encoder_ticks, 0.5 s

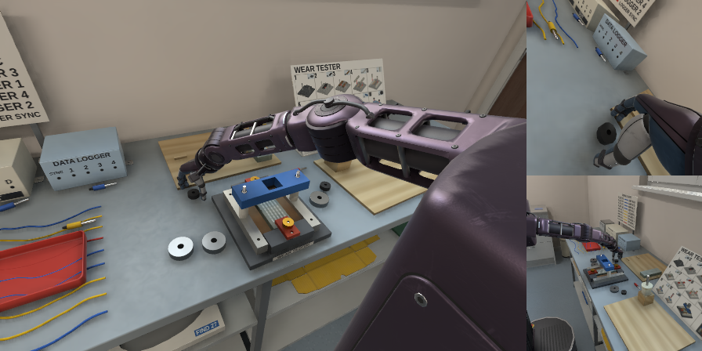R joints 77 1 -118 42 83 -27 29, 645 42 23, 0 0 -100, 89 45 0, 61, tips 12 2 105, 20 77 106, 5 76 105, -8 33 51, -18 33 46. Torso joints 712. Base. Camera 82 148 514, 69 -39 -61, -44 -90 7
2925,2063,709,2529,2990,1742,2378,61,12,2,105,20,77,106,5,76,105,-8,33,51,-18,33,46,712,0,0,2048

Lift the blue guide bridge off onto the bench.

3088,2188,708,2856,2791,1597,2741,69,12,-2,105,20,80,105,5,80,105,-8,34,55,-18,33,48,715,0,0,2048
